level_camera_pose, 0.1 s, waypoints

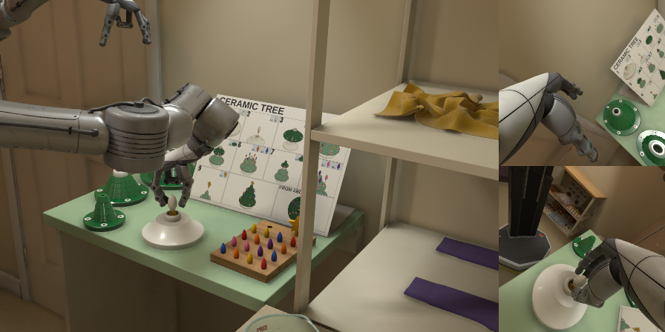R -166 561 1215, 0 100 0, -95 0 32, 27, tips 15 29 134, 26 72 136, 7 72 136, -11 44 71. L -329 246 1556, 0 100 0, -82 0 -57, 104, tips 9 10 133, 26 -112 135, 6 -113 135, -11 -44 72. Base. Camera 655, 1 36 93, 100 -2 0
R458640554500600500405500532027t500500500i500500500m500500500r500500500 L418561639500600500418500443104t500500500i500500500m500500500r500500500 B500500500

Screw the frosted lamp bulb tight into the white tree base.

R458640554500600500404500473028t500500501 Li499500500
